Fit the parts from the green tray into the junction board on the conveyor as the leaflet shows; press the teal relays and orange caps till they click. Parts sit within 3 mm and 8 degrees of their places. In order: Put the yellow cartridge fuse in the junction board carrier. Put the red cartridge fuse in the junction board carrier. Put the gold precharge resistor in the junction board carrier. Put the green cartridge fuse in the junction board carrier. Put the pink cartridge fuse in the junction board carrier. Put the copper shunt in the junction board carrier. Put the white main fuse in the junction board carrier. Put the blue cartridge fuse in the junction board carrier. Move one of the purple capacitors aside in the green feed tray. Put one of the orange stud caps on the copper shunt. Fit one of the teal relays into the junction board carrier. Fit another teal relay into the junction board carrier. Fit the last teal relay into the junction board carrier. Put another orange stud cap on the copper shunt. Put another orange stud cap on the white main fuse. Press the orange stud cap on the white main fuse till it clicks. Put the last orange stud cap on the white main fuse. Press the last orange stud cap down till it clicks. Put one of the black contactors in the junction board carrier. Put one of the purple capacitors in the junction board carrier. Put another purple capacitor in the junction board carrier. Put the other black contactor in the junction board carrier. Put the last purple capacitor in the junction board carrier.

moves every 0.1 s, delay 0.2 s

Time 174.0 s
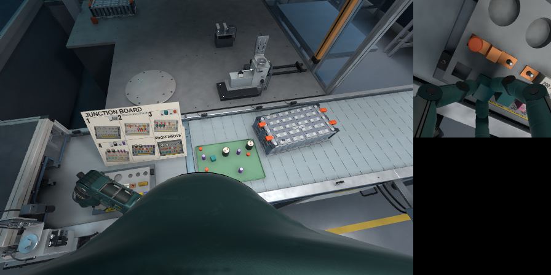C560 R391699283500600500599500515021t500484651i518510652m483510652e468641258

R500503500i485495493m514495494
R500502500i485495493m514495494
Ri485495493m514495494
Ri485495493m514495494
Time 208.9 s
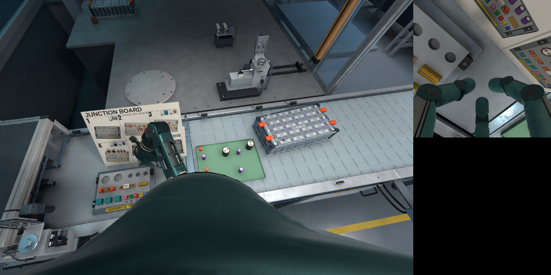C560 R448689326499600500596501528022t500481653i516510652m484509652e490643270

R553500530500526499500
R549500528500524499500
R545500526501522499500
R540501522501519499500
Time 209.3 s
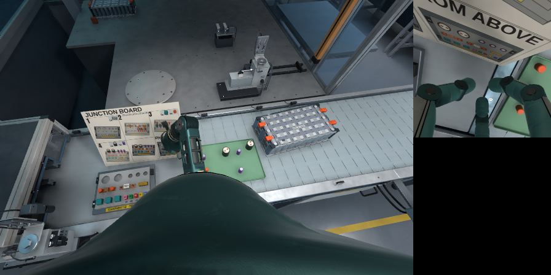C560 R471689338499600499599501488022t500481653i516510652m484509652e497643273

R535502519500517499500
R528506515500514499500
R521510512500510499500
R513513507501506499500
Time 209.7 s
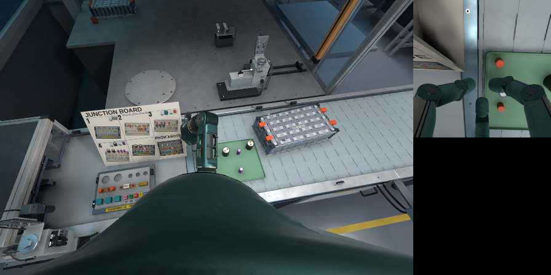C560 R488690348499600500592501461022t500481653i516510652m484509652e502642276

R506512504501503499500
R502507501
hold
R500500500
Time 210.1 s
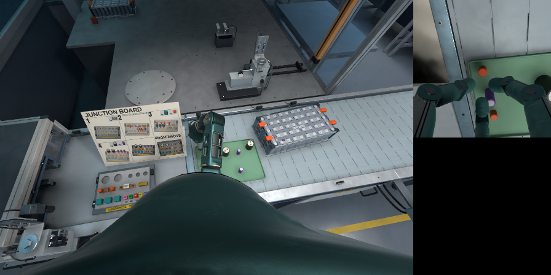C560 R493695350500600500588500453022t500481653i516510652m484509652e503642276

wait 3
R499500500
R499500501
R499500501
hold
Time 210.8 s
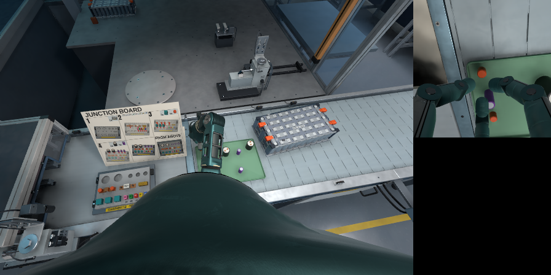C560 R493695350500600500589500454022t500481653i516510652m484509652e503642277

hold
R500510499
R500521498
R500528498
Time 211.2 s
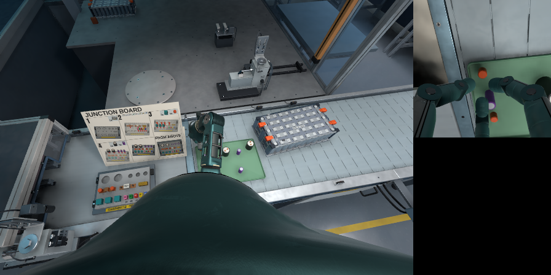C560 R493697351500600500589500453022t500481653i516510652m484509652e503642277

R500527499
R501522500
R501515501
R500507500
